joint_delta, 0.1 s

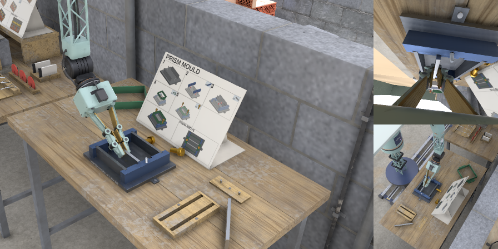R joints 5 65 115 89 -50 0, 654 -317 60, -7 -77 -64, 100 -8 -1, 9. Torso joints 337. Base. Camera -119 -1275 912, 64 56 -52, 68 -73 5

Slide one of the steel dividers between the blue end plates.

R499510495495500508491 B500500500
